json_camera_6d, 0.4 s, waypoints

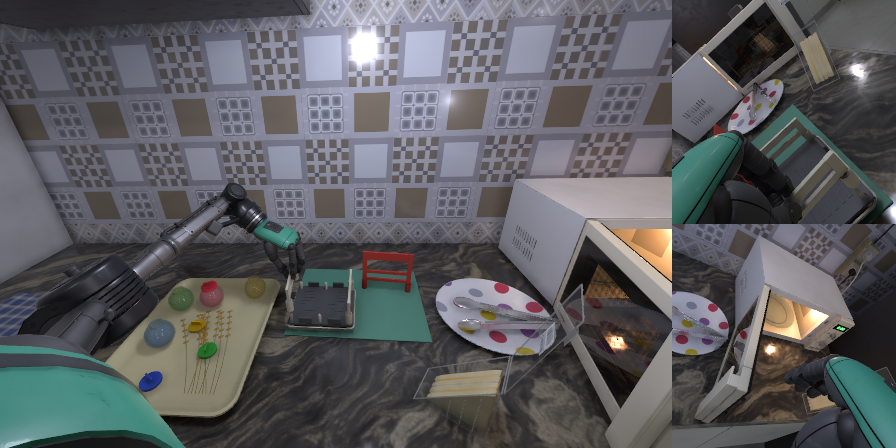R 399 44 159, 3 90 43, 56 -37 74, 96, tips 15 -12 123, 21 106 124, 4 106 125, -13 107 122, -28 104 102. L -111 119 678, 19 90 38, -95 7 31, 0, tips 17 -40 124, 20 -55 127, 4 -52 124, -12 -48 121, -27 -49 110. Base. Head 34 23. Camera 517, -3 -90 -43
{"right": {"position": [0.399, 0.044, 0.159], "rotation": [-0.826, -0.223, 0.518, 0.563, -0.374, 0.737], "gripper": 0.096, "thumb": [0.015, -0.012, 0.123], "index": [0.021, 0.106, 0.124], "middle": [0.004, 0.106, 0.125], "ring": [-0.013, 0.107, 0.122], "little": [-0.028, 0.104, 0.102]}, "left": {"position": [-0.111, 0.119, 0.678], "rotation": [-0.253, 0.420, -0.872, -0.949, 0.070, 0.309], "gripper": 0.000, "thumb": [0.017, -0.040, 0.124], "index": [0.020, -0.055, 0.127], "middle": [0.004, -0.052, 0.124], "ring": [-0.012, -0.048, 0.121], "little": [-0.027, -0.049, 0.110]}, "base": [0.000, 0.000, 0.000], "head": [0.599, 0.398]}

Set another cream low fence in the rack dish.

{"right": {"position": [0.399, 0.044, 0.159], "rotation": [-0.826, -0.223, 0.518, 0.563, -0.374, 0.737], "gripper": 0.096, "thumb": [0.015, -0.012, 0.123], "index": [0.021, 0.106, 0.124], "middle": [0.004, 0.106, 0.125], "ring": [-0.013, 0.107, 0.122], "little": [-0.028, 0.104, 0.102]}, "left": {"position": [-0.108, 0.121, 0.680], "rotation": [-0.294, 0.411, -0.863, -0.941, 0.037, 0.338], "gripper": 0.000, "thumb": [0.017, -0.066, 0.112], "index": [0.020, -0.033, 0.117], "middle": [0.004, -0.047, 0.121], "ring": [-0.011, -0.045, 0.119], "little": [-0.027, -0.049, 0.110]}, "base": [0.000, 0.000, 0.000], "head": [0.598, 0.398]}
